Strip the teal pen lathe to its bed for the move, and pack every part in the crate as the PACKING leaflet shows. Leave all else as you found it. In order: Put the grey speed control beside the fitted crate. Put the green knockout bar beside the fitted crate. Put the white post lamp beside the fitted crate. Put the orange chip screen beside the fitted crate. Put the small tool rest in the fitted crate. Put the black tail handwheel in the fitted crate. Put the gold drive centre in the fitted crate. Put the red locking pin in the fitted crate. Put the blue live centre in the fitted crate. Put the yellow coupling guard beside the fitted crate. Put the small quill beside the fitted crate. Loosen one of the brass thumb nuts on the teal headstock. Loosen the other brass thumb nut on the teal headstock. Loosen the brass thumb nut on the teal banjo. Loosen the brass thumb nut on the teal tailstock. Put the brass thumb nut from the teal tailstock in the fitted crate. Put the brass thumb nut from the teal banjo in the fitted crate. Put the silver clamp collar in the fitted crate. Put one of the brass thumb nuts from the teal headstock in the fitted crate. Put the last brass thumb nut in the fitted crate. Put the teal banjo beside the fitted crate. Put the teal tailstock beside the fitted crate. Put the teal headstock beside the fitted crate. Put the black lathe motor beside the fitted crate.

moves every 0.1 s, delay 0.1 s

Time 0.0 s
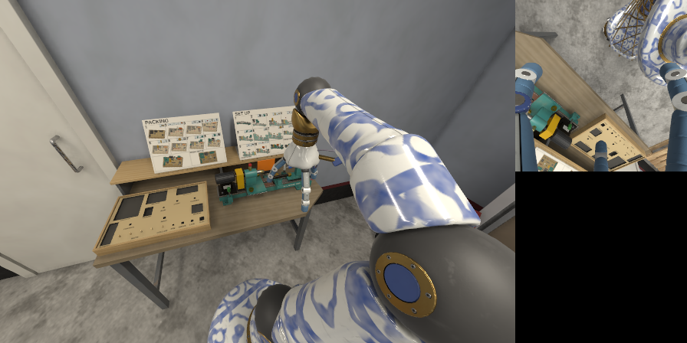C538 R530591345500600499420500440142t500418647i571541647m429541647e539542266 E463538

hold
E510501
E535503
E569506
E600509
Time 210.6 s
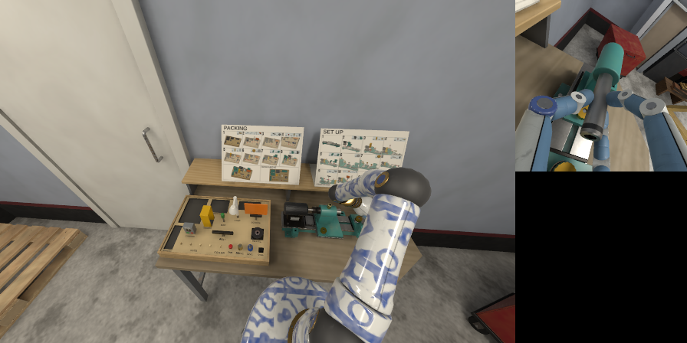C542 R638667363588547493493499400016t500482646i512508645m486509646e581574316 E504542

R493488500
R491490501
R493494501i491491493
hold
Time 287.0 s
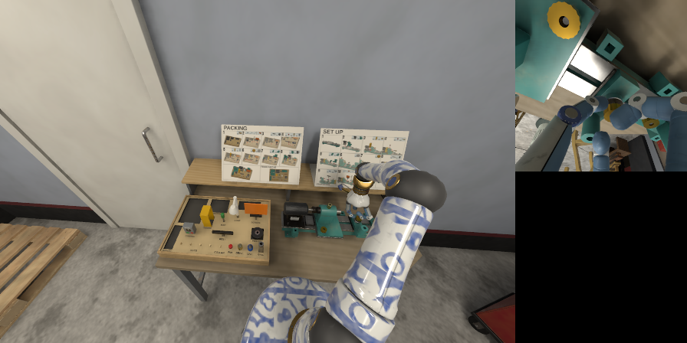C542 R615678369510598484599491503010t500501646i516510609m484510609e585574314 E504542

R512499494e508501495
R502500483
R501500477
R504500475
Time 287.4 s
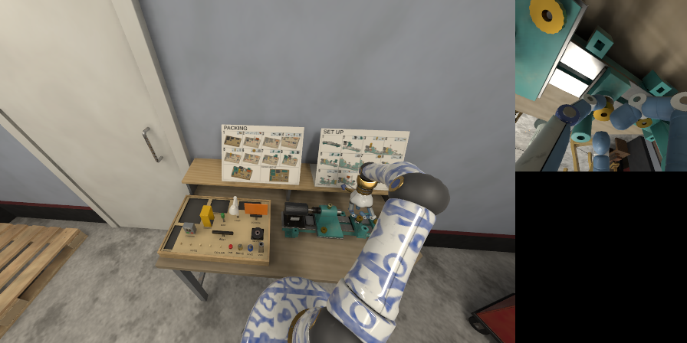C542 R617678366510598485600491504011t500497648i516510609m484510609e587574312 E504542

R497500484t500505498
R486501499
R485500516t500506497
R495499525t500502499
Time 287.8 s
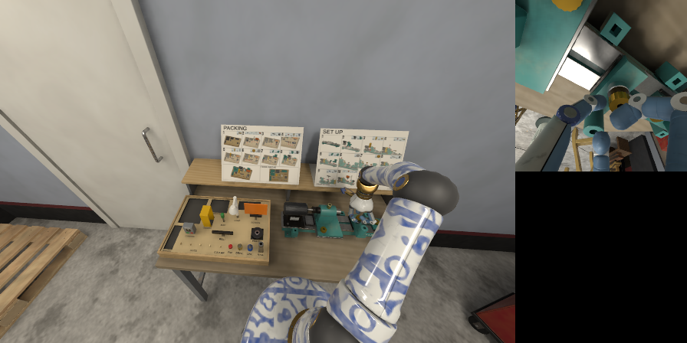C542 R614678363510598484599490503009t500500647i516510609m484510609e585570309 E504542

R510500521t500500499
R518500510t500499501
R512499495
R502499483
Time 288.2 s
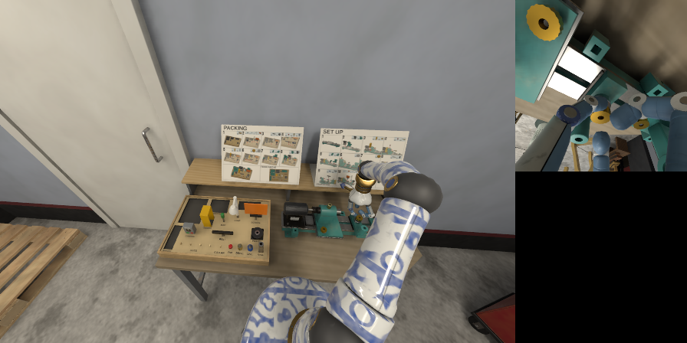C542 R618678369510598484600491503009t500500647i516510609m484510609e586575313 E504542

R500500477e503487486
R504501475
R498501485t500505497
R486500499t500507496
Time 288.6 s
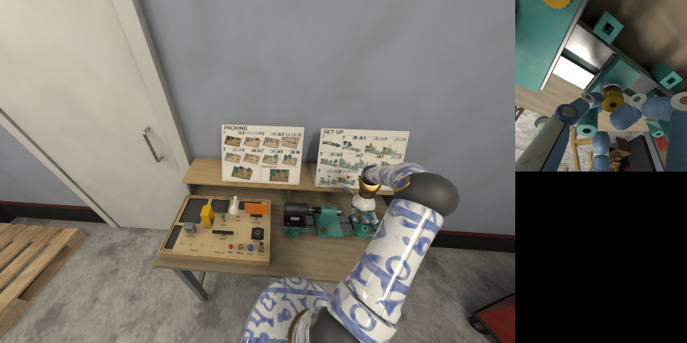C542 R618678362510598485600491503013t500495650i516510609m484510609e587571310 E504542

R485500515t500507496
R494499525t500502499
R510500521t500499500
R518500510t500498501
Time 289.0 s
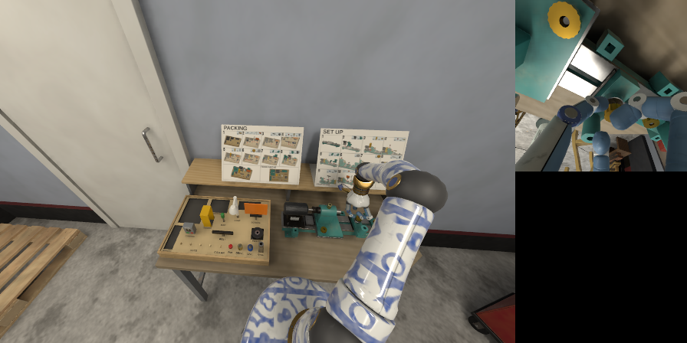C542 R615678369510598484599491503010t500501646i516510609m484510609e585574313 E504542

R512499495
R502499484
R501500477
R504500475
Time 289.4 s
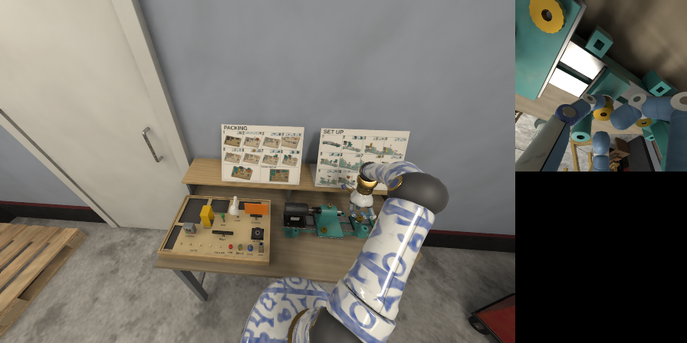C542 R618678366510598485599491504012t500496648i516510609m484510609e587573312 E504542

R497501485e500491491
R486501499e496495499
R485500515t500507497e495505509
R494499525t500502499e498514515
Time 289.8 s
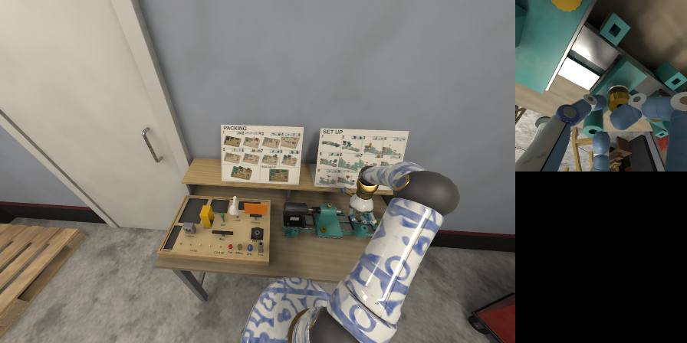C542 R614678364510598484599490503009t500500647i516510609m484510609e585570311 E504542

R509500521
R518499510t500499501
R512499494
R502500484
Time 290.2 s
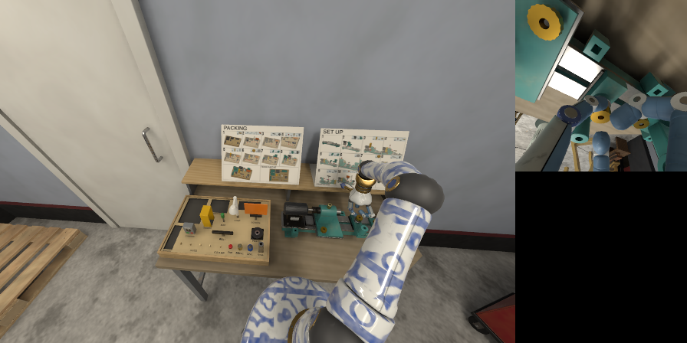C542 R618678369510598484600491503009t500500647i516510609m484510609e586575314 E504542

R501500477
R505500475
R497501484t500505497
R487501500
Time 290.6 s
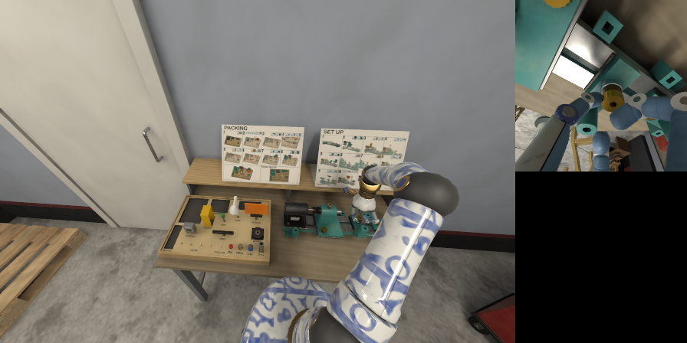C542 R618678362510598485600491503012t500495650i516510609m484510609e587571310 E504542

R491502520t500505497
R504503532t500501499
R508503524
Rt500499501
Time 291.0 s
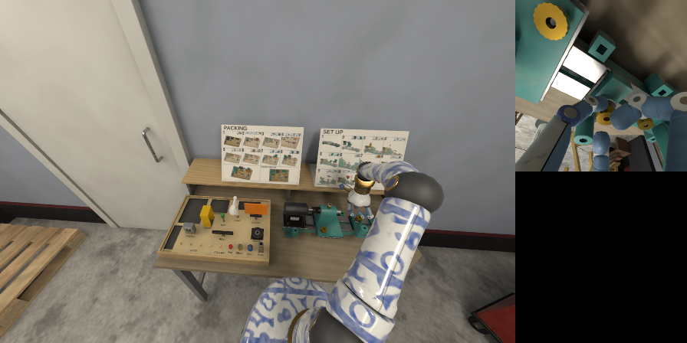C542 R616679370510598484600491503010t500501646i516510609m484510609e585574313 E504542

R500499500
hold
R501500500
R504498498
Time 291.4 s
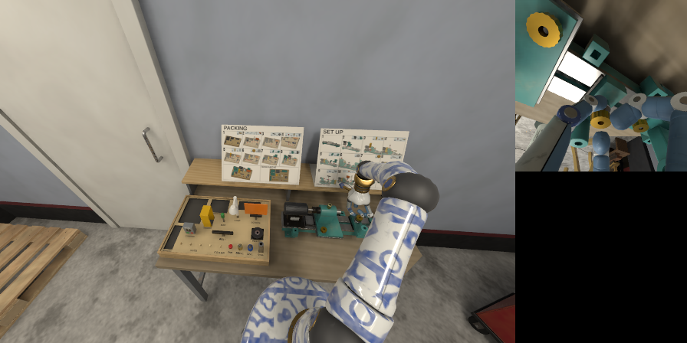C542 R617679371510598484599491503009t500500647i516510609m484510609e586576315 E504542

R506496495
R503496489e504493491
R499498482
R501500478
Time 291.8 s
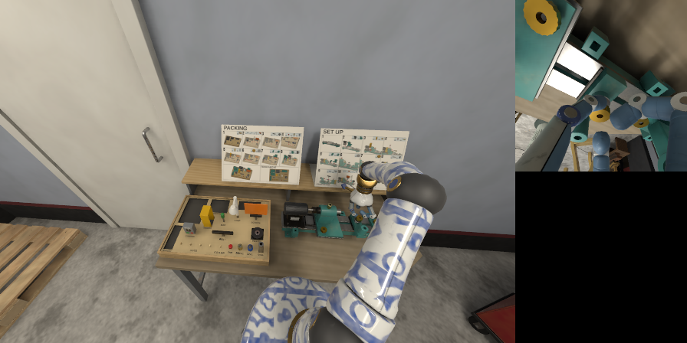C542 R618677368510598485599491504010t500498648i516510609m484510609e587575313 E504542

R505500477t500504498
R497501487
R486501500t500508496
R485500516t500506497
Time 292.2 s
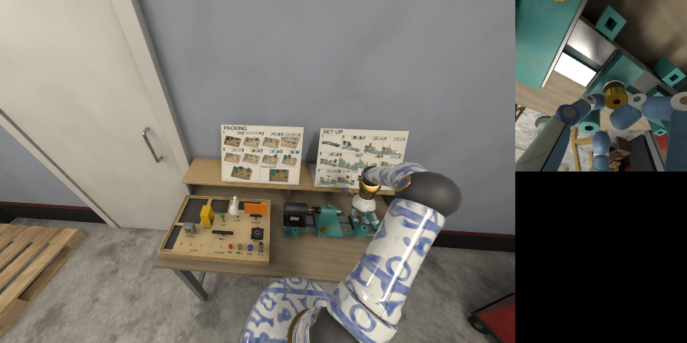C542 R615678362510598484599491503009t500500647i516510609m484510609e585569309 E504542

R494499526t500501499
R510500521t500499501
R518500510t500498501
R512499494
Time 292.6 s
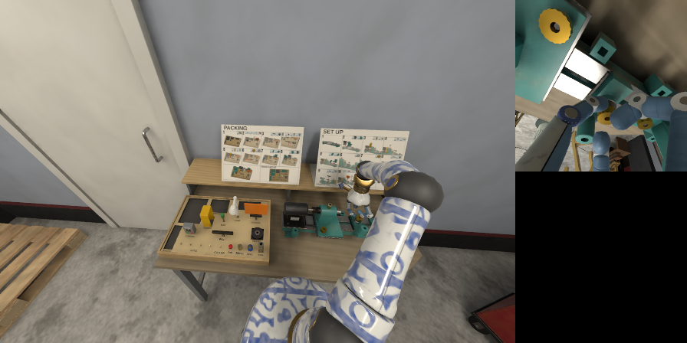C542 R617678369510598484599491503010t500501646i516510609m484510609e585574313 E504542

R502500484
R501500478e503487486
R505500476e504489486
R497501485e499491492
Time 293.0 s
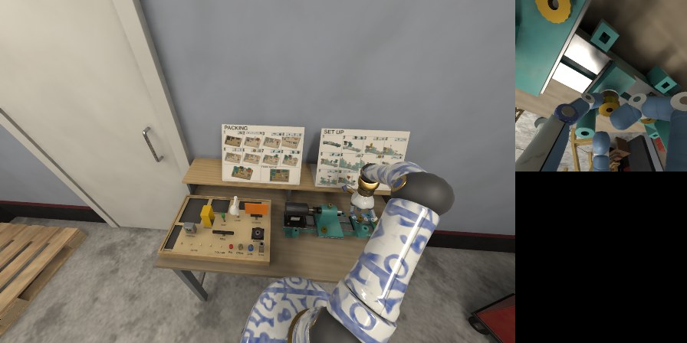C542 R618677363510598484600491504013t500494649i516510609m484510609e587571310 E504542

R486501500t500507497e494495500
R485501516t500506497
R494500525t500501499
R509500521t500499500
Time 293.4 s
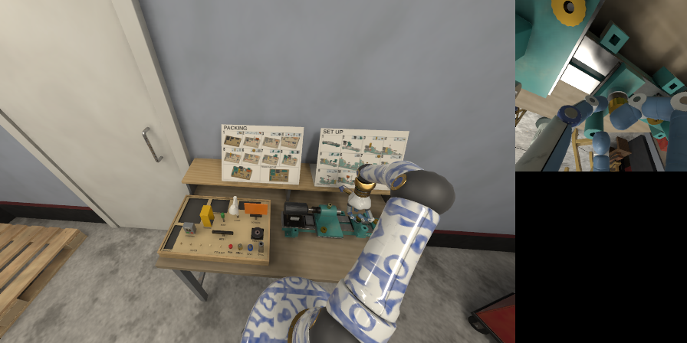C542 R614677366510598484599490503010t500502646i516510609m484510609e585570310 E504542

R518499510
R513499494
R502500483
R500500478
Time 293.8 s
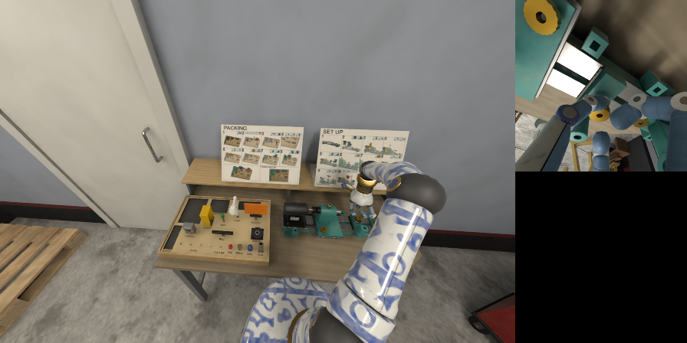C542 R618677368510598485600491504010t500499647i516510609m484510609e587575313 E504542

R505500476
R497501486t500504499
R486501498t500505498
R484497503t500506498
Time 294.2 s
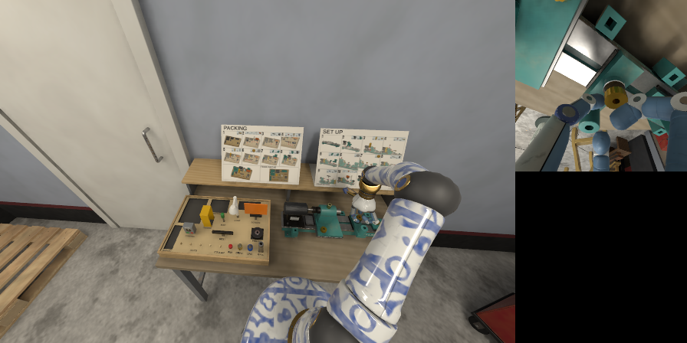C542 R616678362510598484600491503010t500498648i516510609m484510609e586570309 E504542

R492492503t500502499
R499489503
R501488504t500499500
R500490503
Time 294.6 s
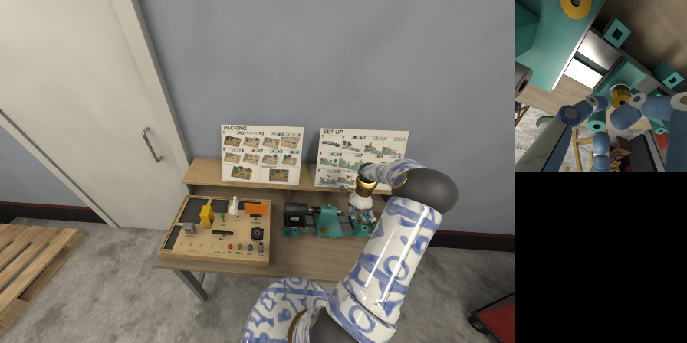C542 R614673363510598484599490503010t500501646i516510609m484510609e583567309 E504542

R500494501
hold
hold
hold
R505491500502501500500e504497493
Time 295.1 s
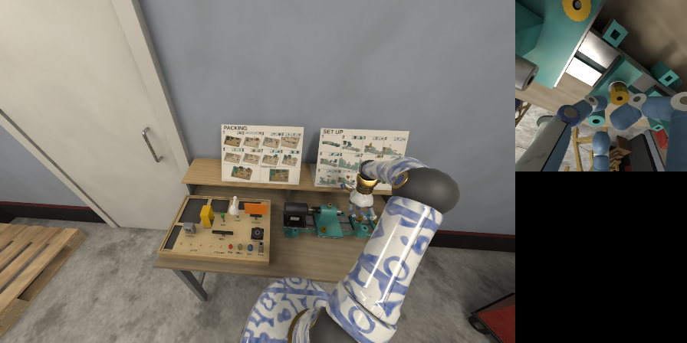C542 R614672363510598484599491503009t500500646i516510609m484510609e583567309 E504542

R512484499504502500500
R528492497507503501500
R541506496509504502500
R545514496510504502500
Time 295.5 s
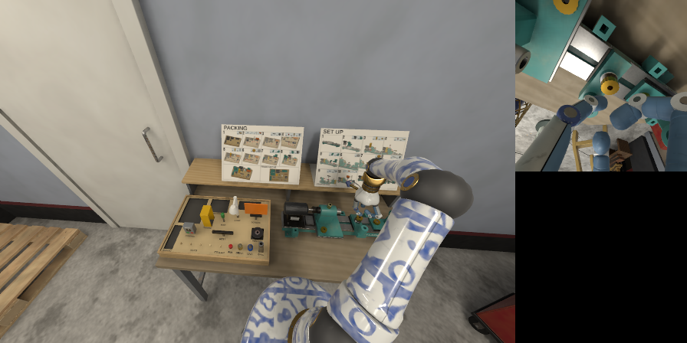C542 R622669363509599491600491499009t500500646i516510609m484510609e589567304 E504542

R539514497509504501500
R525514498506502500500
R513514499503501500500
hold
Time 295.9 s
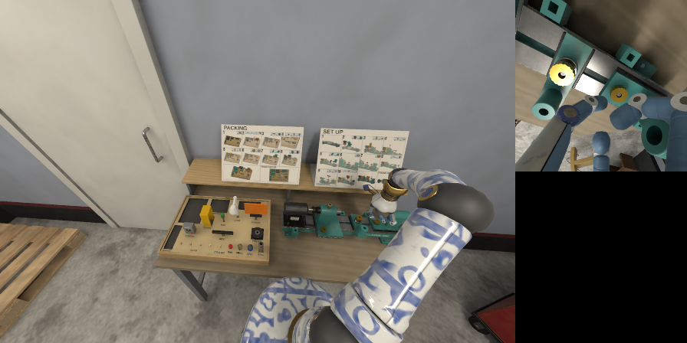C542 R635674362506600501600494494009t500500646i516510609m484510609e595571301 E504542

R501502500
R499500500
hold
hold
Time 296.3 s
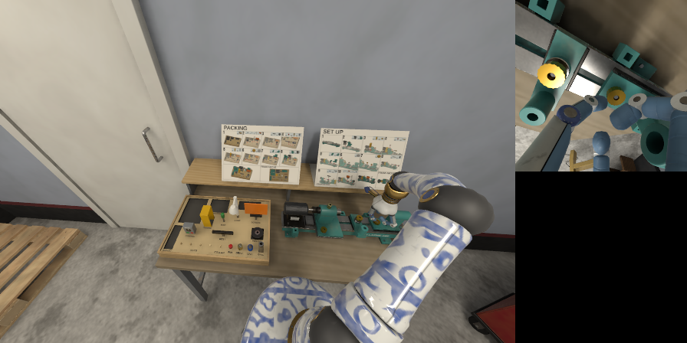C542 R636676362507600502600494494009t500500646i516510609m484510609e596572301 E504542

hold
R500506504
R499511508500501500500
R500513511
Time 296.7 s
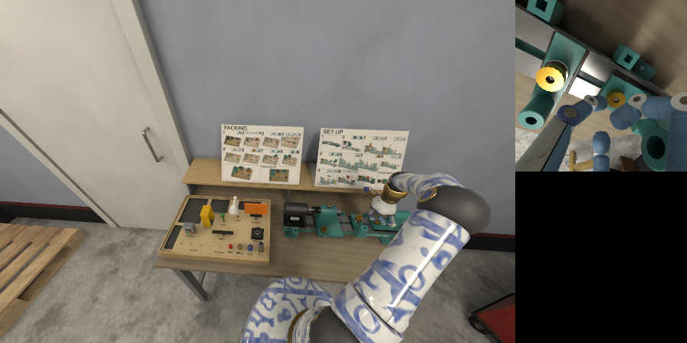C542 R636679364507600502600494493009t500500646i516510609m484510609e596574303 E504542

R503511511
R506509510
R507506509
R507503506
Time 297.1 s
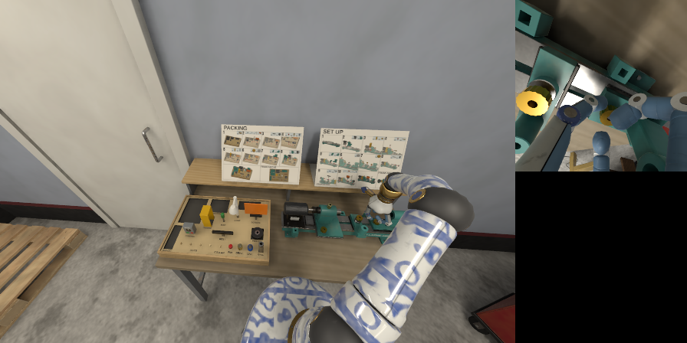C542 R638683368506600502600494493009t500500646i516510609m484510609e597579306 E504542

R507501503
hold
hold
hold
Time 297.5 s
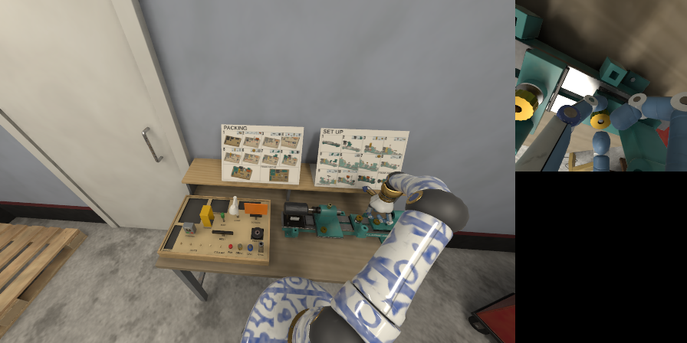C542 R640683369507600502600494493009t500500646i516510609m484510609e598581307 E504542

R504500498
R506500495
R502500488e504494490
R497500482
R498500477
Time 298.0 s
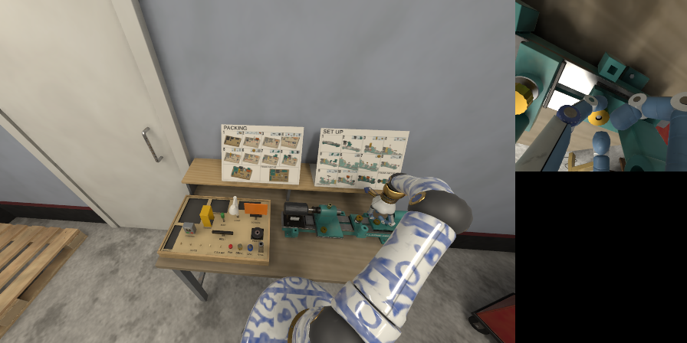C542 R641683367507600502600493493009t500500647i516510609m484510609e599581305 E504542

R502500475
R496501486
R486500501t500507497
R486499518t500505498
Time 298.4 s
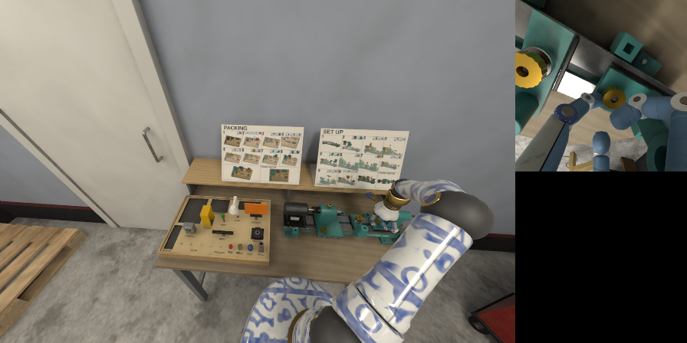C542 R639683360507600502600494493011t500497648i516510609m484510609e599576301 E504542

R497499526t500501500
R512500520
R519500508t500499500
R511500493
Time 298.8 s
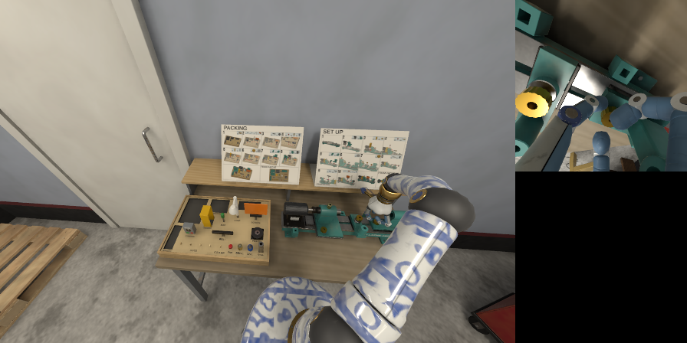C542 R638683367507600501600494493010t500501647i516510609m484510609e598579306 E504542

R500500484
R499500477
R502500475e503488484
R495500485
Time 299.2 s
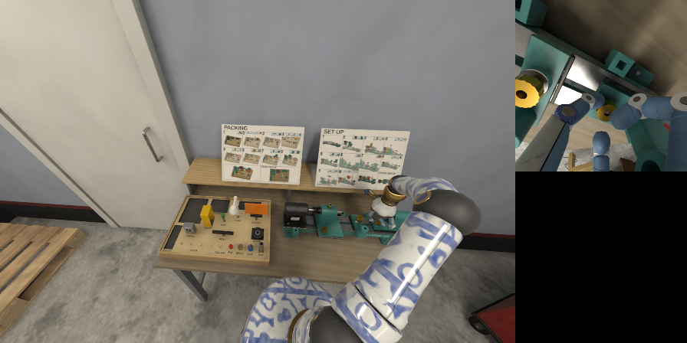C542 R640683363507600502600494493013t500494649i516510609m484510609e599578303 E504542

R486500501
R486500517t500506497
R497500525t500502499
R511500520t500500501
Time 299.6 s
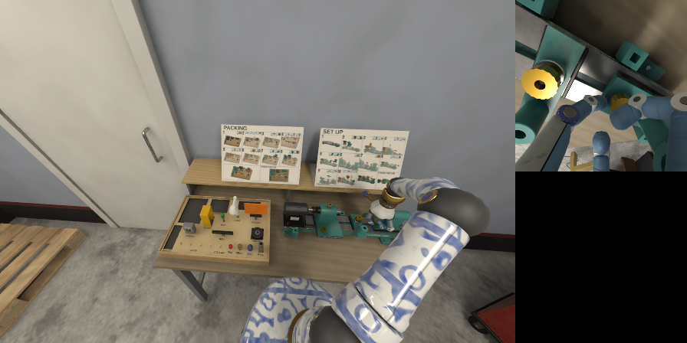C542 R636683363507600502600493493009t500500646i516510609m484510609e598576303 E504542

R519500508t500499501
R512499494
R501500484
R498500477
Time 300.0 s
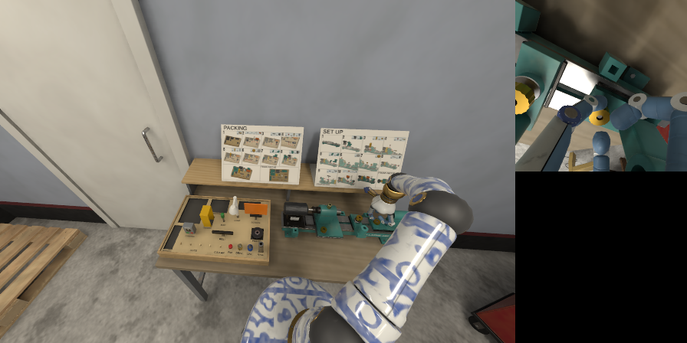C542 R641683367506600502600494493010t500499647i516510609m484510609e599581306 E504542

R502500474t500503498
R495500485
R486500500t500508496
R487500517t500506497e496503508
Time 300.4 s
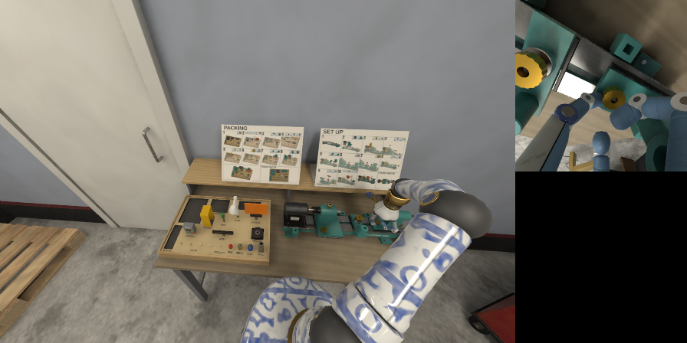C542 R639683360507600502600494493011t500497648i516510609m484510609e598575302 E504542

R497500525t500501500
R511500520
R518500508t500498501
R511500494
